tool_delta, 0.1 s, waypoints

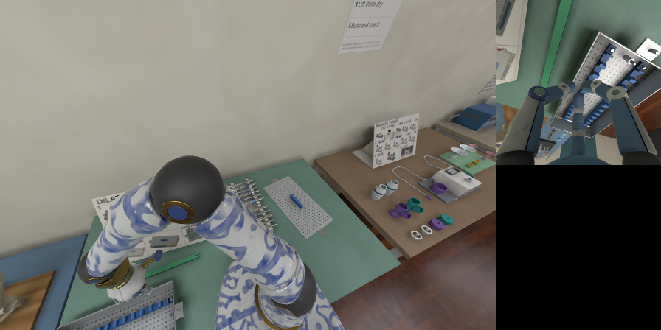R -347 659 103, -9 100 -3, 28 0 -96, 12, tips 0 -14 146, 12 7 146, -12 7 147. Base. Camera 769, 0 70 72, 100 0 0

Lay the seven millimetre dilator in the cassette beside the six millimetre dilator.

R555477497501503549499t500500500i500500500m500500500 B500500500
